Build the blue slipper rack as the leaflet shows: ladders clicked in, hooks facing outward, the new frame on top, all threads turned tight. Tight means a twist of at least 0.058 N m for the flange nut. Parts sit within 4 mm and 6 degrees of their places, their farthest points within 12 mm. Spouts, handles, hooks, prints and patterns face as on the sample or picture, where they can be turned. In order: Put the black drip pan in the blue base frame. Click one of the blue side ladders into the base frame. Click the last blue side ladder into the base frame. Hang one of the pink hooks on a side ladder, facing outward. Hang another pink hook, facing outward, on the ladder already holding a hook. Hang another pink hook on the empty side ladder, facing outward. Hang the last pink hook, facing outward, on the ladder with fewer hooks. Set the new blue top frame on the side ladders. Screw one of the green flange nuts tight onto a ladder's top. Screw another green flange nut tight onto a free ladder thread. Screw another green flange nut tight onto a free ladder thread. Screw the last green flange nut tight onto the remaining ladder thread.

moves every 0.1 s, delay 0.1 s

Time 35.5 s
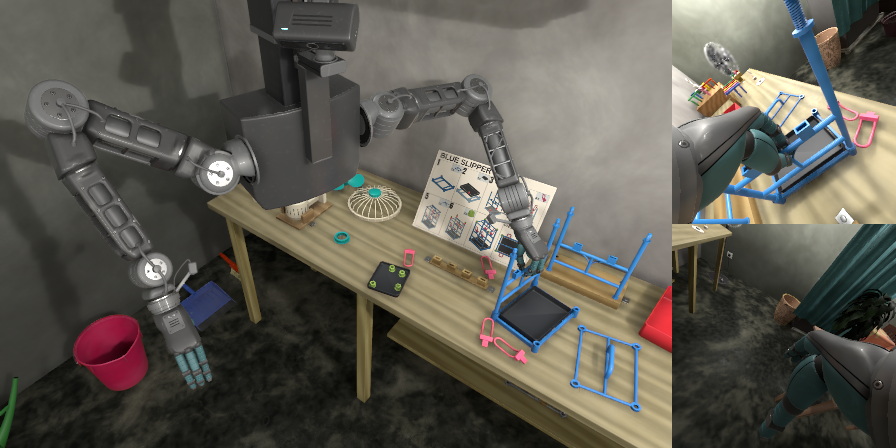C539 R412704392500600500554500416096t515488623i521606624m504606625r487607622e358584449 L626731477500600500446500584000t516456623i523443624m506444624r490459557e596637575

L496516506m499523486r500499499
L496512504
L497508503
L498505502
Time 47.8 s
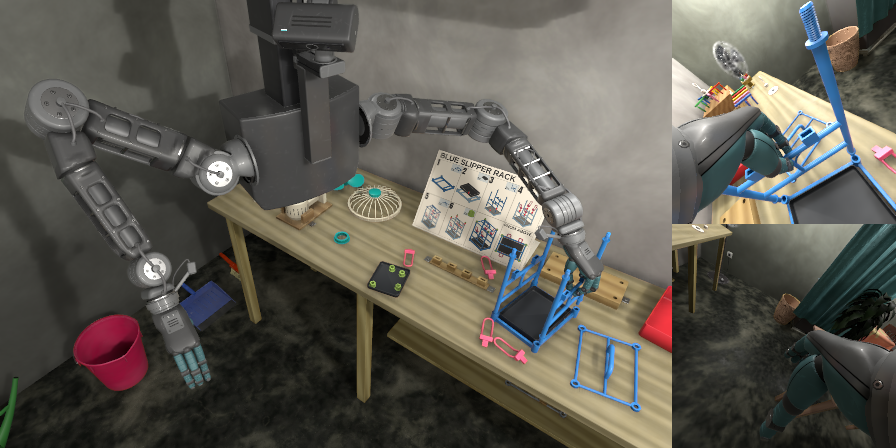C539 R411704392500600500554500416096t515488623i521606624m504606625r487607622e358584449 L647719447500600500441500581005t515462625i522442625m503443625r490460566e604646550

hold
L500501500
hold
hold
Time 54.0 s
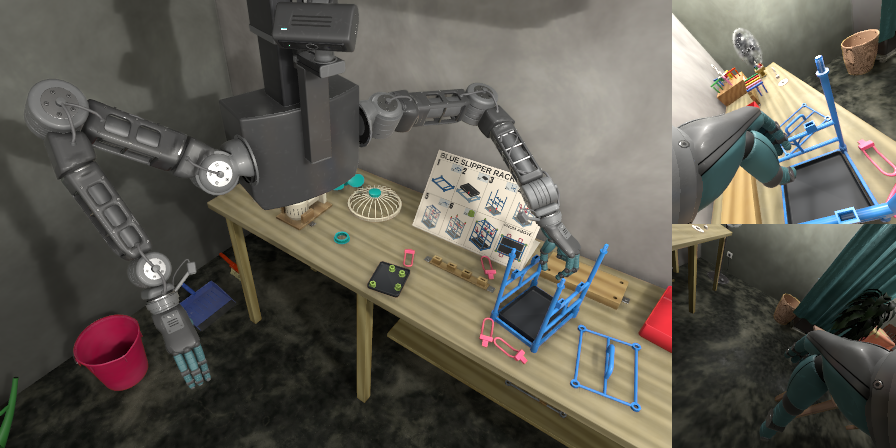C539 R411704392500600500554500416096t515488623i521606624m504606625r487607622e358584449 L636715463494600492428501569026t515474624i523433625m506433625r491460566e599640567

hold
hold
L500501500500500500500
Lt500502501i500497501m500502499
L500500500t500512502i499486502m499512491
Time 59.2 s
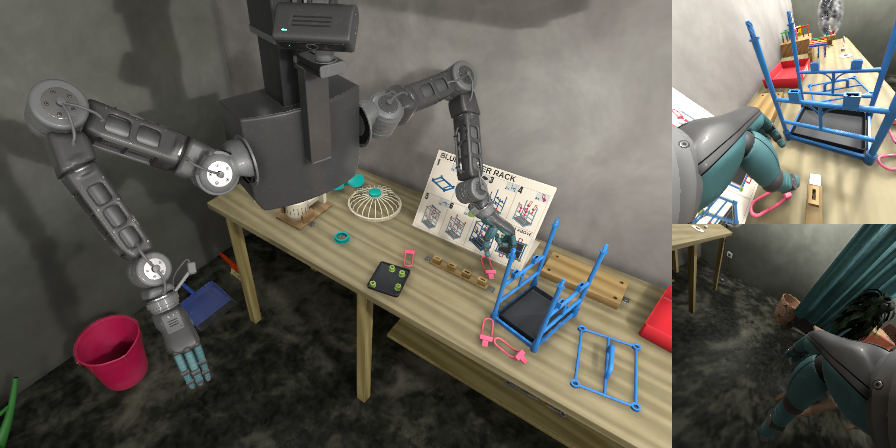C539 R411704392500600500554500416096t515488623i521606624m504606625r487607622e358584449 L616740504496594466401500512031t515485625i515422625m506456575r490460566e588631587

L502533515496490500500
L501524508498494500500
L500516503499497501500
L500508501
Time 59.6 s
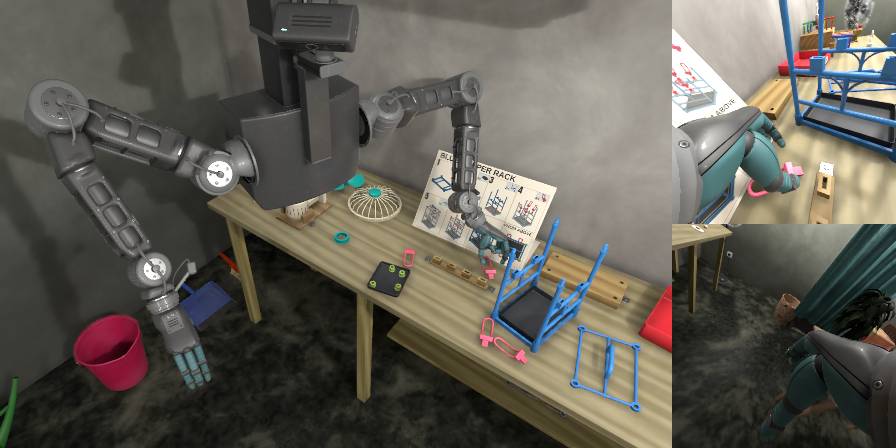C539 R411704392500600500554500416096t515488623i521606624m504606625r487607622e358584449 L616751508499592461400500502031t515485625i515422625m506456575r490460566e592636582

L500503500
L500501500
hold
hold
L500500500
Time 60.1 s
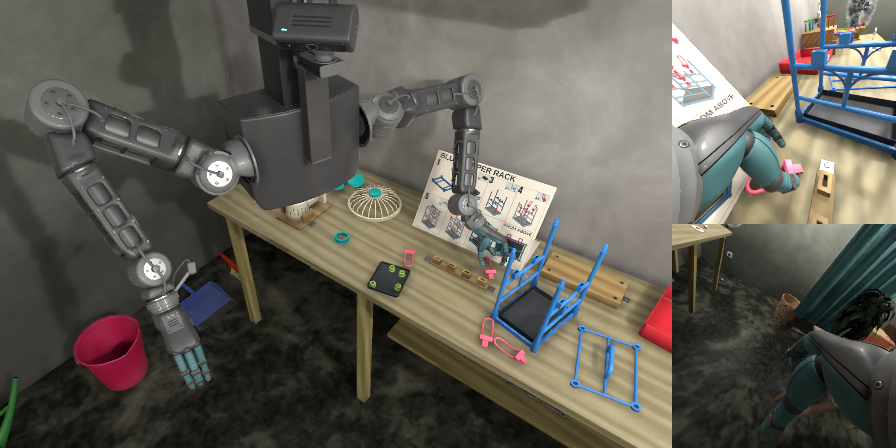C539 R411704392500600500554500416096t515488623i521606624m504606625r487607622e358584449 L616752508499592462400500501031t515485625i515422625m506456575r490460566e592637581

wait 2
L500504500t500496500i500503500
L500508500t500490499i500509499m500500498r500500498
L500513500t500495499i500504499m500500499r500500499
L500516501500501500500t500502500i500498500m500501500r500500501
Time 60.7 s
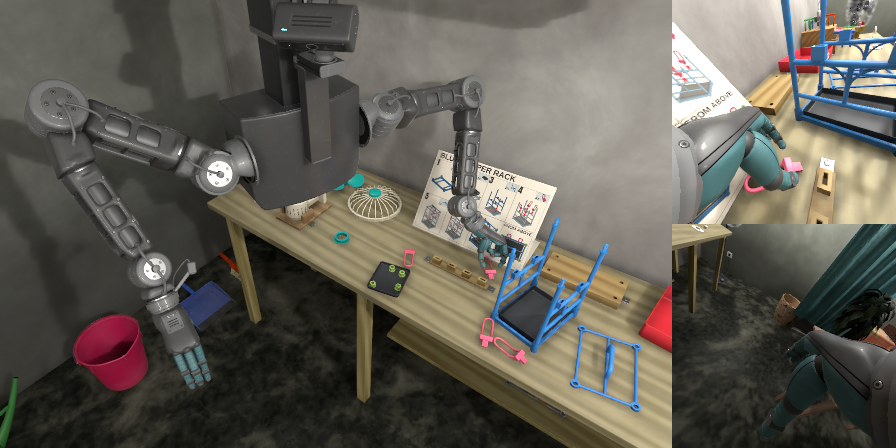C539 R411704392500600500554500416096t515488623i521606624m504606625r487607622e358584449 L616756508499592461400500501021t515478624i515428625m506456573r490460565e594638579

L500516501m500500501r500500501
L500513500
L500509500
L500505500
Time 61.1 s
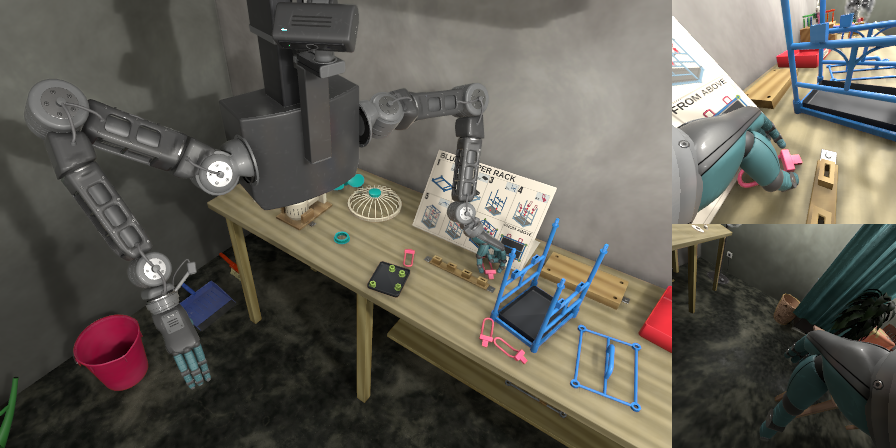C539 R411704392500600500554500416096t515488623i521606624m504606625r487607622e358584449 L616761508499592461400500502028t515482624i515424625m506456574r490460566e595642576

L500503501
hold
L500500500
hold
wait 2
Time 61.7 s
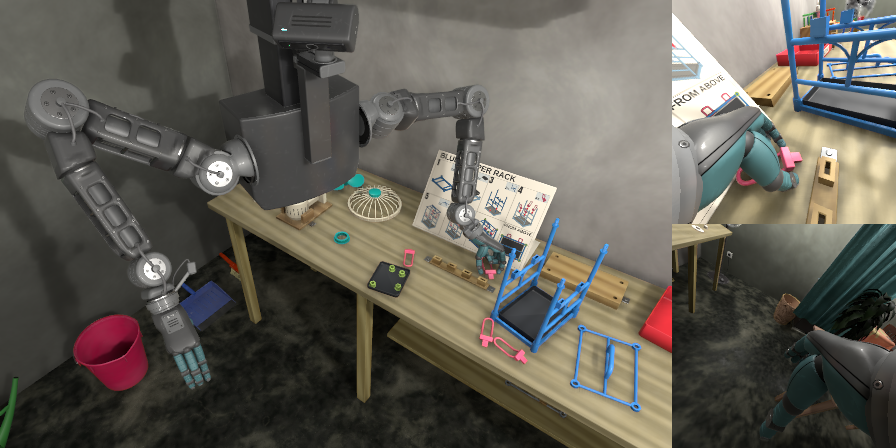C539 R411704392500600500554500416096t515488623i521606624m504606625r487607622e358584449 L616762508499592461400500502028t515482624i515424625m506456574r490460566e596642575

Lt500494500i500505500
hold
Lt500494500
Lt500495500i500505500
Lt500500499i499500500
Lt500494499i500506499m500500499r500500499
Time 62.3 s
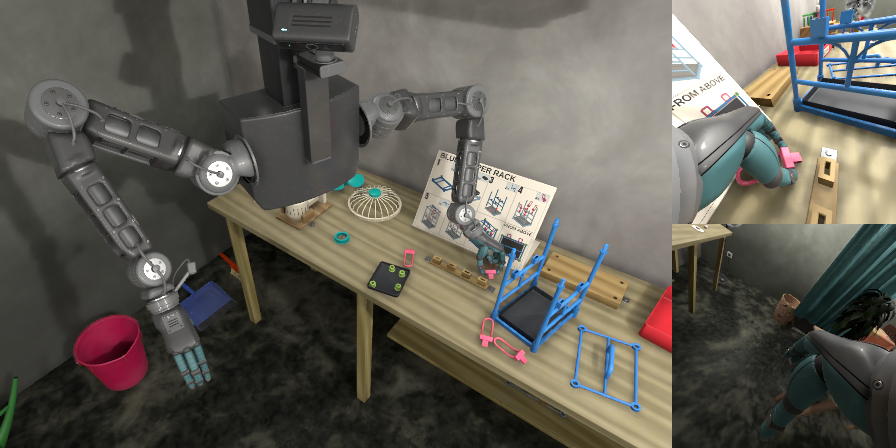C539 R411704392500600500554500416096t515488623i521606624m504606625r487607622e358584449 L616762508499592461400500502019t515476625i515428626m506456574r490460566e596642575

Lt501488497i502513497m500500497r500500497
Lt501483496i502517496
Lm500500497r500500497
Lt501483496i502517496m500500497r500500497
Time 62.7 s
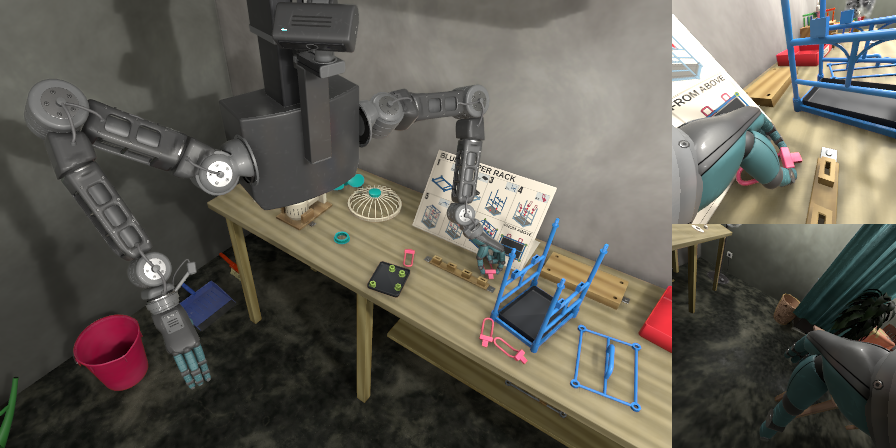C539 R411704392500600500554500416096t515488623i521606624m504606625r487607622e358584449 L616762508499592461400500502017t515475624i515430625m506456571r490460563e596642575

Lm500500497r500500497
Lm500500497r500500497
Lm500500497r500499497
L500497500
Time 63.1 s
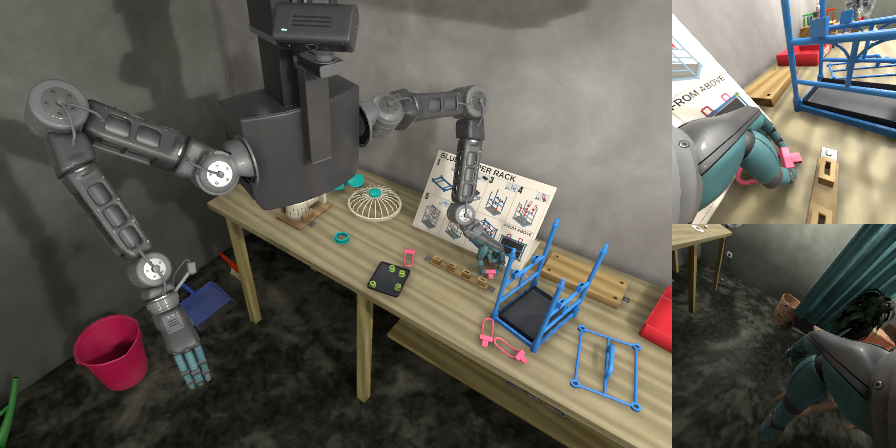C539 R411704392500600500554500416096t515488623i521606624m504606625r487607622e358584449 L616762508499592461400500502017t515475624i516430625m506456567r490459559e596642575

L500492500m500500497r500499498
L501485500502499500500
L501477499505497500500
L503469497509494500500m500499498r500499499
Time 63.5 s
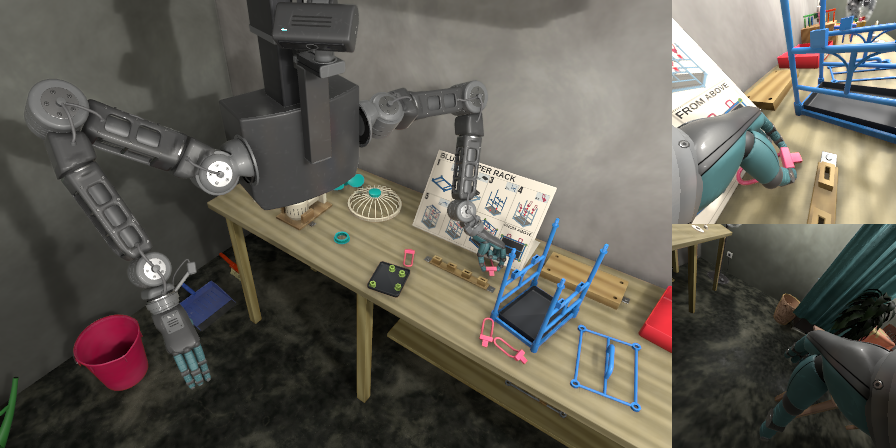C539 R411704392500600500554500416096t515488623i521606624m504606625r487607622e358584449 L617756508499594465400499500017t515475624i516430625m506456564r490459557e594639579

L504464496512492500500
L505463495515491500500
L505464494516491501500
L505466492516491502500
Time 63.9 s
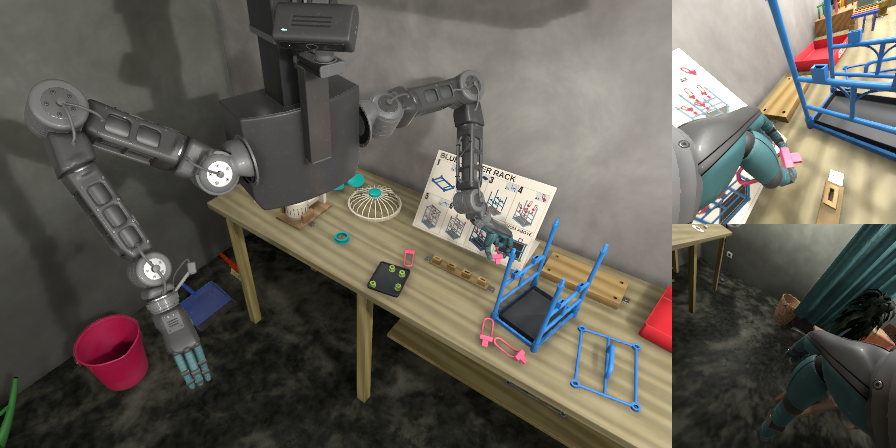C539 R411704392500600500554500416096t515488623i521606624m504606625r487607622e358584449 L619740507502599485401500487018t515475624i516430625m506455563r490458556e592635582

L505469492517491502500
L504470490517491503500
L505471489516491503500
L505472488516490504500
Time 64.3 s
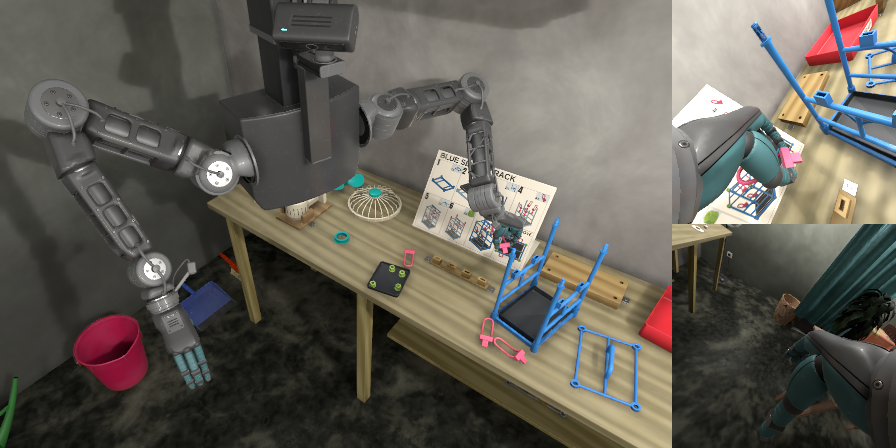C539 R411704392500600500554500416096t515488623i521606624m504606625r487607622e358584449 L621727504497600509403499474018t515475624i516430625m506455563r490458556e596637575

L505473486516490504500
L505473484516491505500e513505463
L505474482516491505500
L505476481515491505500
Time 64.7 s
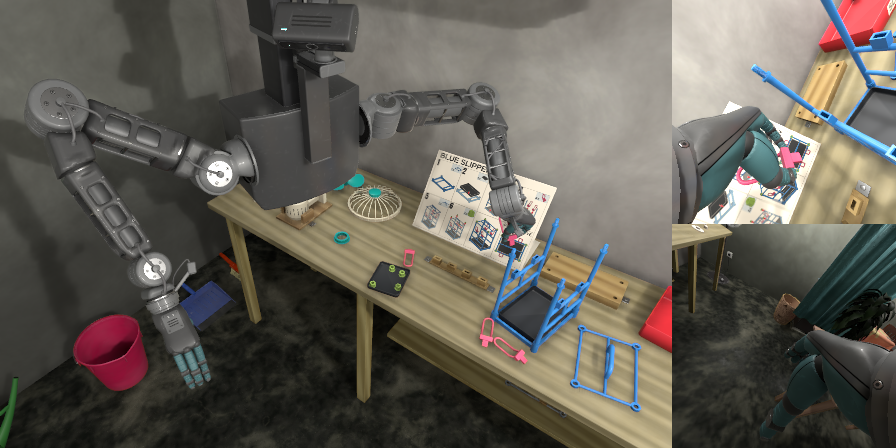C539 R411704392500600500554500416096t515488623i521606624m504606625r487607622e358584449 L623715498486594531408499461018t515475624i516430625m506455563r490458556e602640560

L504481482512492505500
L503485482511493505500e505496465
L504485479511494506500e505480456
Re501500500 L506482474512493506500t503483496r499499499e502467445
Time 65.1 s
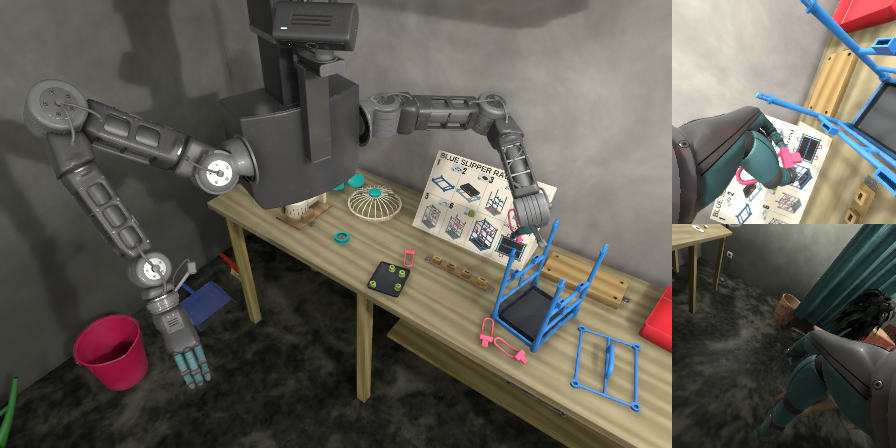C539 R411704392500600500554500416096t515488623i521606624m504606625r487607622e358584449 L624707491473586545413499451018t515475624i516430625m506455563r490458556e605637543

L514483473512492505500e497472441
Re501500502 L524492475511492506500e492487444
L526507482508494505500e491503453
L522520495e494511475
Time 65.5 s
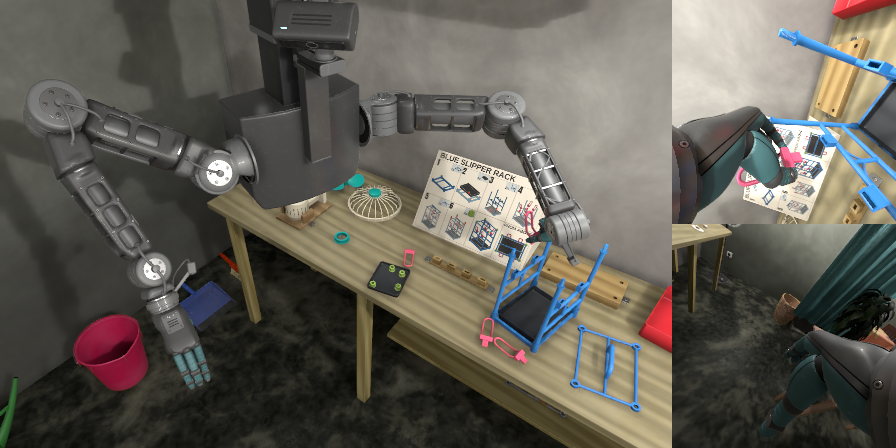C539 R411704392500600500554500416096t515488623i521606624m504606625r487607622e358584449 L632703481461575554419499441018t516475624i516430625m506455563r489457555e604631519

L515526504501500500500
L507523505
L502514501
L501507500
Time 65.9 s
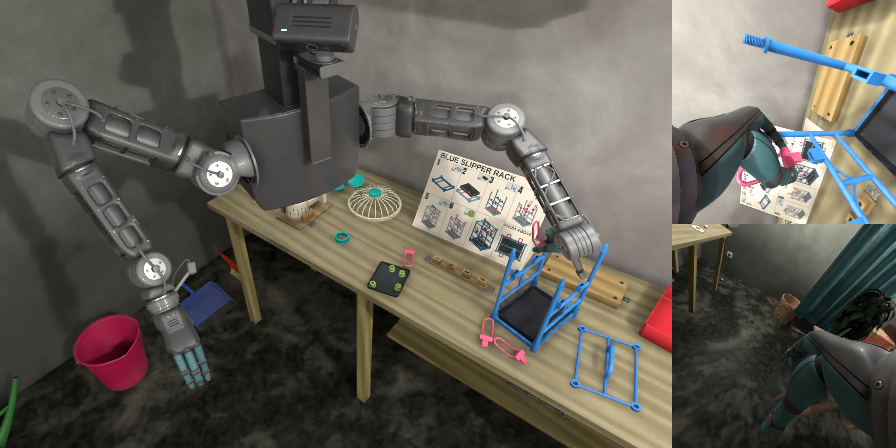C539 R411704392500600500554500416096t515488623i521606624m504606625r487607622e358584449 L636712482460574554419500441018t516475624i516430625m506455563r489457555e603635516

hold
L500501500
L500501500t500484496
hold
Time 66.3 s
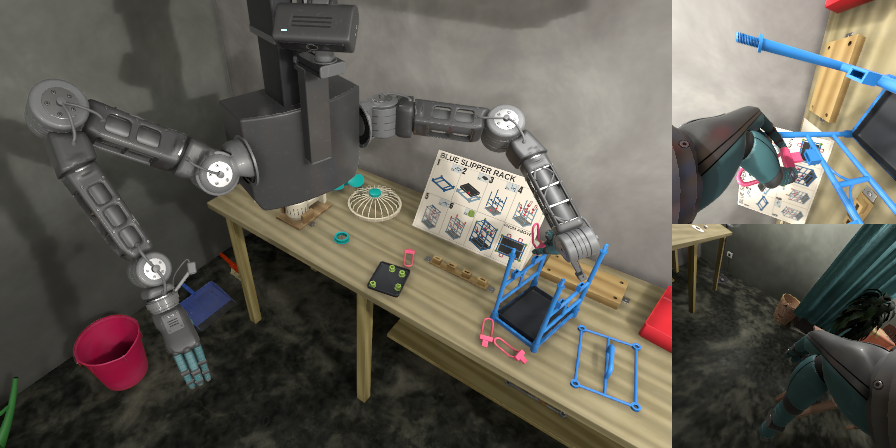C539 R411704392500600500554500416096t515488623i521606624m504606625r487607622e358584449 L636713482460574554419500441018t516475624i516430625m506455563r489457555e603635516

hold
hold
L499503499499501501500
L499506499498502502500
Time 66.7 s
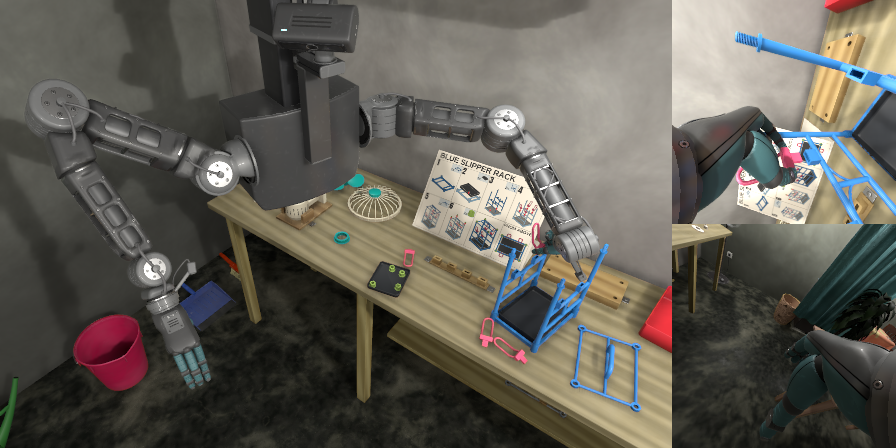C539 R411704392500600500554500416096t515488623i521606624m504606625r487607622e358584449 L636714482460574554419499442018t515475624i516430625m506455563r489457555e603636516

L499506500
L500504500
L500504500
L500504500
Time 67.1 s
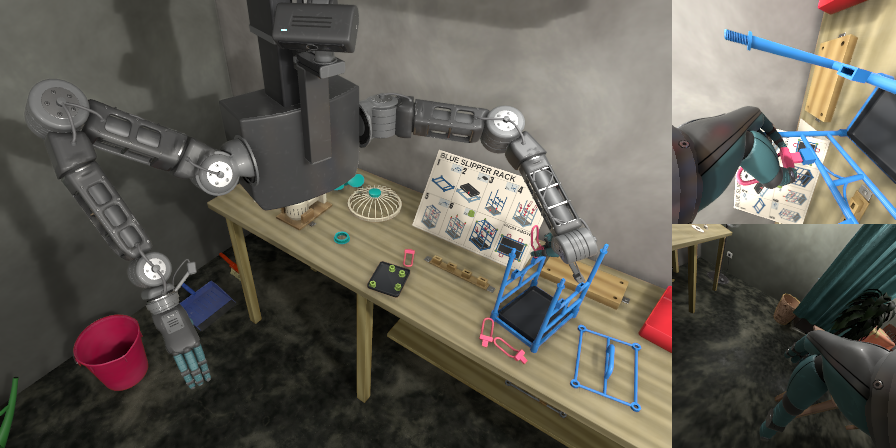C539 R411704392500600500554500416096t515488623i521606624m504606625r487607622e358584449 L636716482460574553418497443018t515475624i516430625m506455563r489457555e603636516

L500504500
L500503500
L500503500
hold
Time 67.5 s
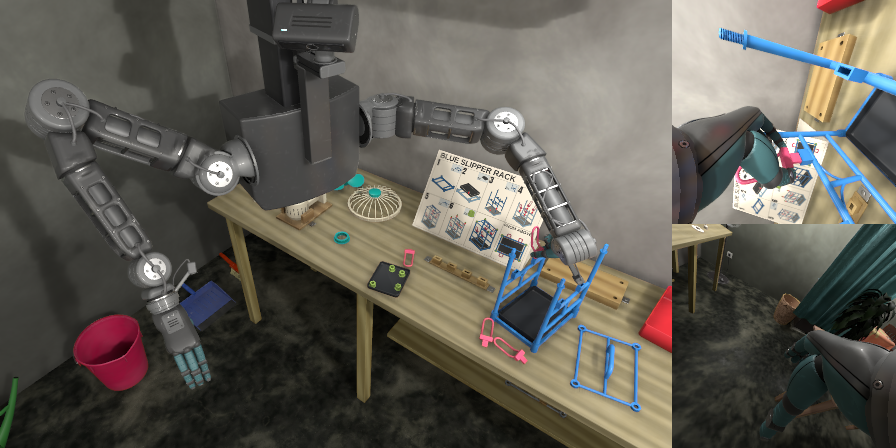C539 R411704392500600500554500416096t515488623i521606624m504606625r487607622e358584449 L636717482460575553418497443018t514475624i515430625m506455563r489457555e603637516

Lt504484496
L499502500
hold
L499499500
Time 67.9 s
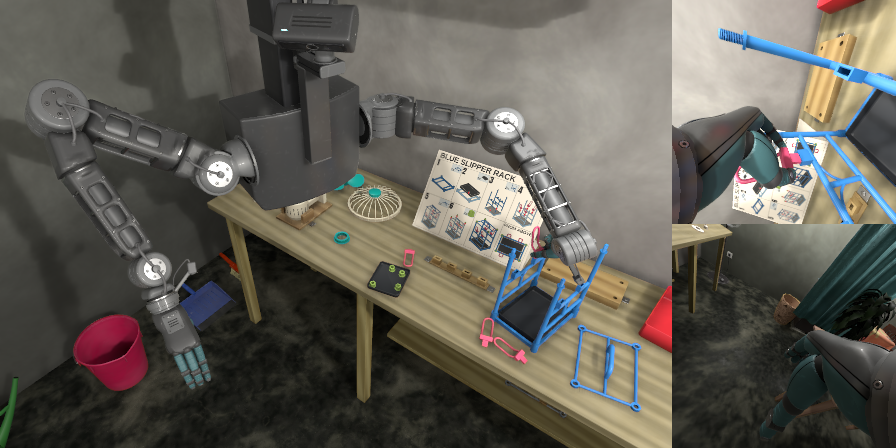C539 R411704392500600500554500416096t515488623i521606624m504606625r487607622e358584449 L636717482460575553418498443018t514475624i515430625m506455563r489457555e603637516

L499497500
L500496500
hold
L501499501
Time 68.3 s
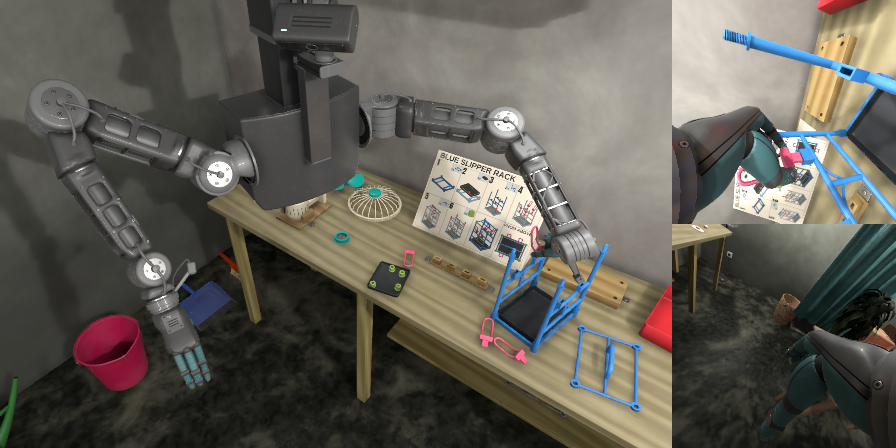C539 R411704392500600500554500416096t515488623i521606624m504606625r487607622e358584449 L636716482460575553418497443018t516475624i516430625m506455563r489457555e603636516

L500502501
L500503500
L500504500
L500503500
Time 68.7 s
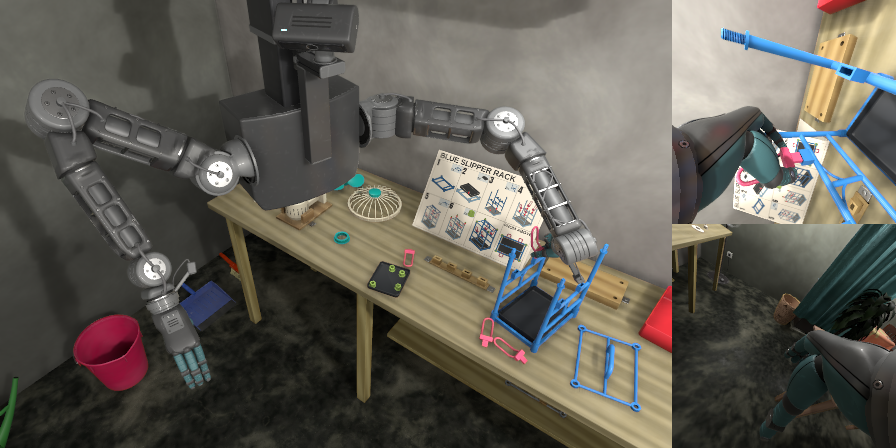C539 R411704392500600500554500416096t515488623i521606624m504606625r487607622e358584449 L636717482460574553418497443018t516475624i516430625m506455563r489457555e603637516

L500503500
hold
hold
hold
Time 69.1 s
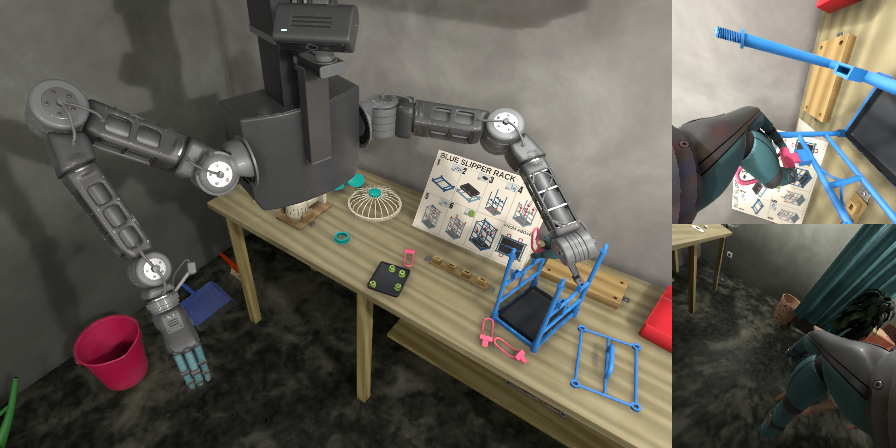C539 R411704392500600500554500416096t515488623i521606624m504606625r487607622e358584449 L636717482460574553418497443018t516475624i516430625m506455563r489457555e603637516

L500502500
L500505500
L500507500
L500506499
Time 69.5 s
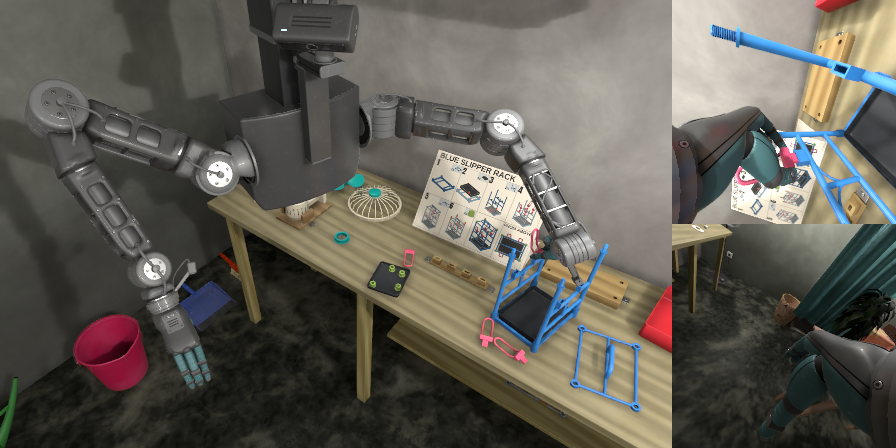C539 R411704392500600500554500416096t515488623i521606624m504606625r487607622e358584449 L636719482460574553418497443018t516475624i516430625m506455563r489457555e603638515

L500505499
L500504500
hold
hold
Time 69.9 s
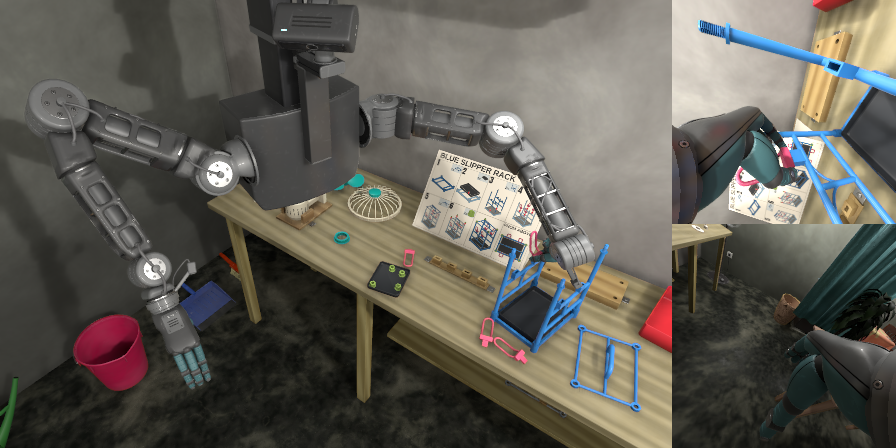C539 R411704392500600500554500416096t515488623i521606624m504606625r487607622e358584449 L636721482460575553418497443018t516475624i515430625m506455563r489457555e602639515

Lt500487497i501513497
L500500500t500496499i500504499
Lt500501500i500499500
Lt500503500i500497500
Lt501505500i501495500
Lt500509500i500492500m500501505r500502504
Lt499507500i500495500m500501506r501503506
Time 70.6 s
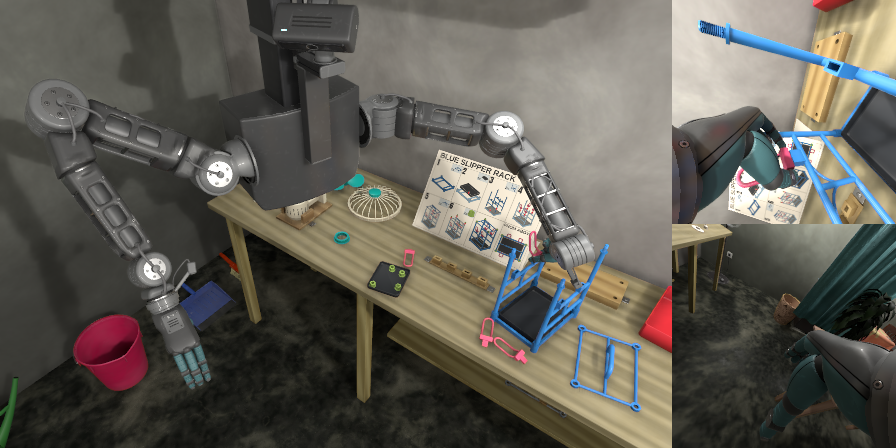C539 R411704392500600500554500416096t515488623i521606624m504606625r487607622e358584449 L636721482460575553418497443027t516481624i515423625m506456564r489457556e602639515

Lt499504500i500498500m500500506r501502507
Lm500500506r500501506
Lm500500505r500500504
L501499499r500500503
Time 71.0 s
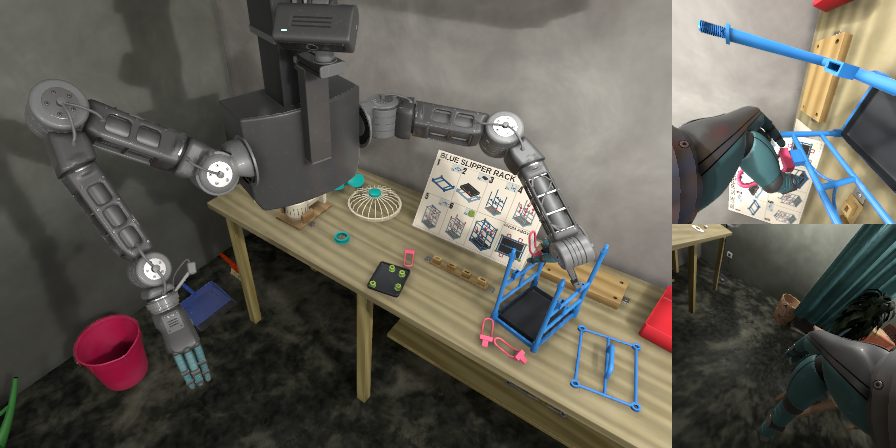C539 R411704392500600500554500416096t515488623i521606624m504606625r487607622e358584449 L636721482460575553418497443032t515485624i515421625m506456572r490460564e602639515

L502496497m500500502
L503492494
L505486489498500499500
L505482483496500498500
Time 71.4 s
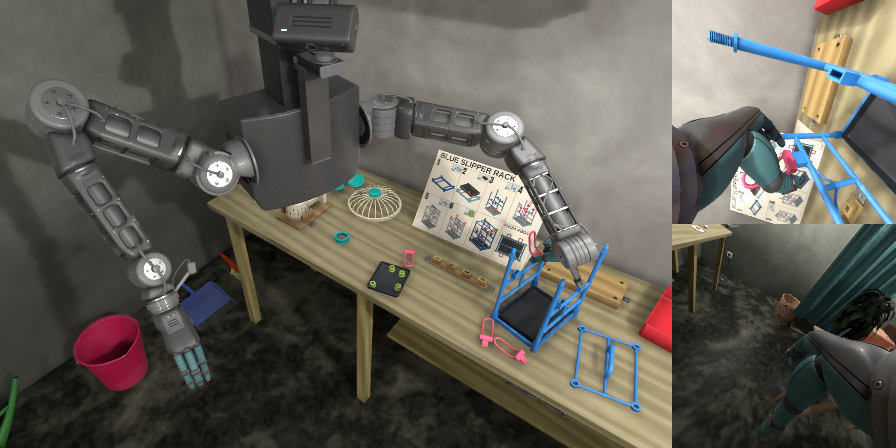C539 R411704392500600500554500416096t515488623i521606624m504606625r487607622e358584449 L638717479460575553418497443032t515485624i515421625m506456574r490460566e602638513

L497482476493499495500e499489493
L485486470490498493500e499488494
L477494469488498492500e500490498
L474502471487498491500
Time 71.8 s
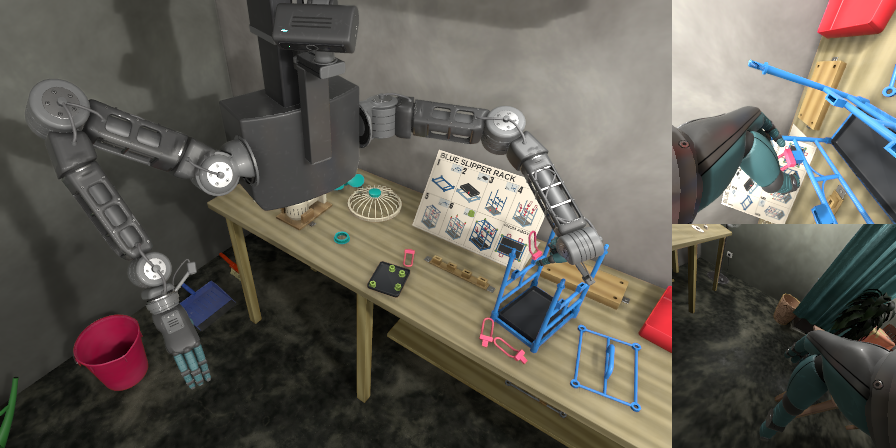C539 R411704392500600500554500416096t515488623i521606624m504606625r487607622e358584449 L633712467467585541419498441032t515485624i515421625m506456574r490460566e602634512

L473509474486498490500
L475513477486498490500
L477516479486498490500
L478518479486498490500
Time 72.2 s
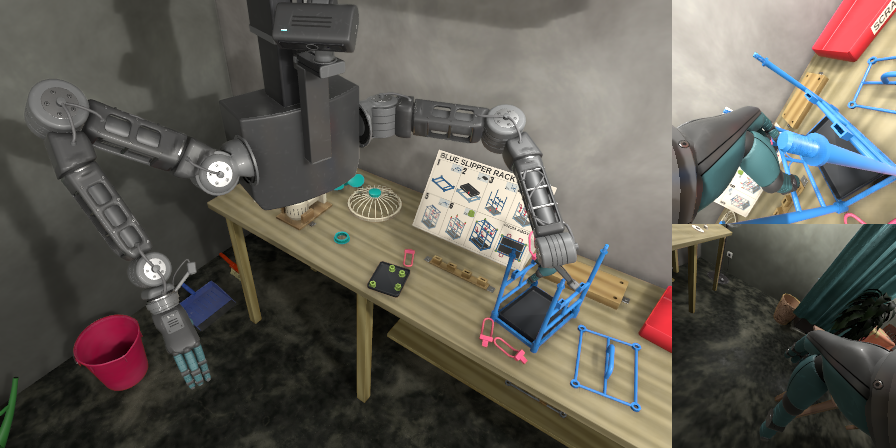C539 R411704392500600500554500416096t515488623i521606624m504606625r487607622e358584449 L624717455481596522421499439032t515485624i515421625m506456574r490460566e602634512

L480521480486498490500
L482523480486497490500e497507493
L483524480486497490500e495506488
L484524480487498489500e494510488
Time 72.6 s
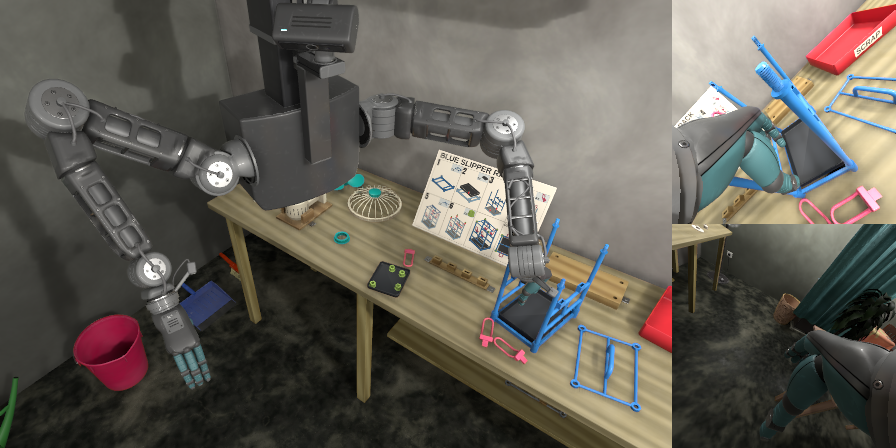C539 R411704392500600500554500416096t515488623i521606624m504606625r487607622e358584449 L616727445497600502423499436032t515485624i515421625m506456574r490460566e600637509

L486526478487498489500
L489528477487498489500
L494528475487498489500
L497529474487498490500
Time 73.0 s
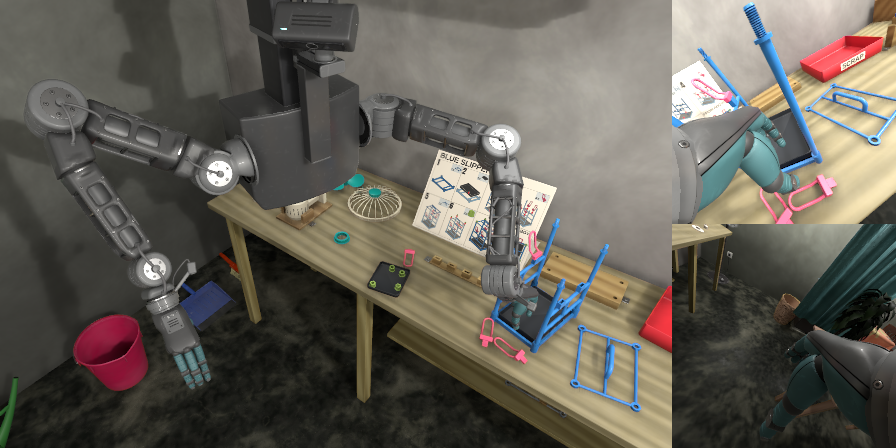C539 R411704392500600500554500416096t515488623i521606624m504606625r487607622e358584449 L613739434514598484425500434032t515485624i515421625m506456574r490460566e596645501

L500529479489499491500e487528488
L501527486492499493500e489528495
L502521494495499496500e492523498
L501514498e495515501
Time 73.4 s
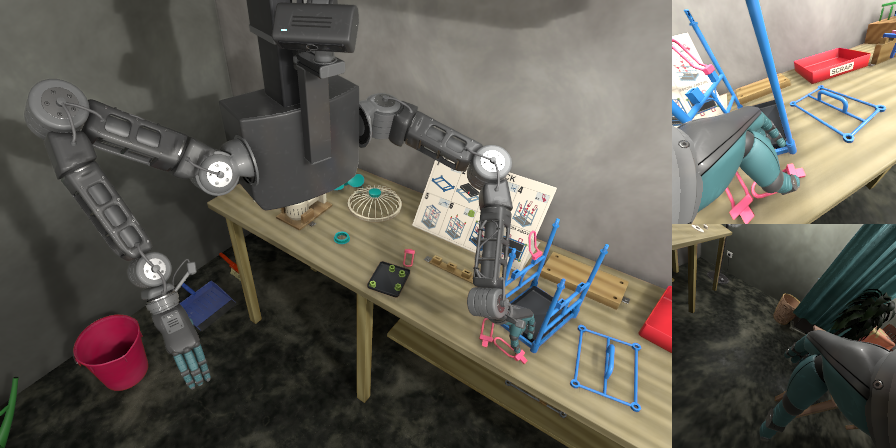C539 R411704392500600500554500416096t515488623i521606624m504606625r487607622e358584449 L613750427525593473426500432032t515485624i515421625m506456574r490460566e591656497

L501508500499500499500
hold
L500501500
hold
